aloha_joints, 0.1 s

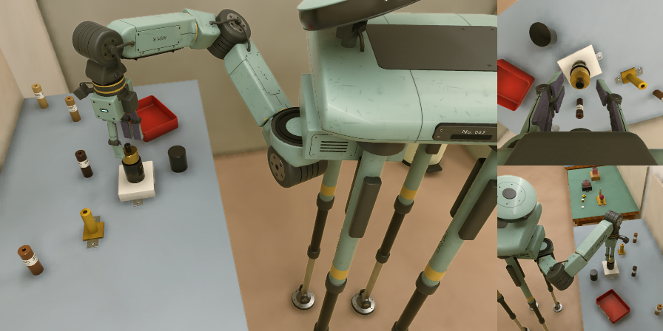R joints 61 118 -63 105 -55 106 68, 621 10 144, 0 0 -100, 21 98 0, 57. Torso joints 553. Base. Camera 318 709 767, 2 -71 -70, -100 -3 0
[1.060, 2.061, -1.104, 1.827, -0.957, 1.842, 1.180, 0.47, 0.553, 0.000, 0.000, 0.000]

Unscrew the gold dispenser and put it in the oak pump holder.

[1.079, 2.033, -1.136, 1.885, -0.979, 1.790, 1.309, 0.42, 0.553, 0.000, 0.000, 0.000]
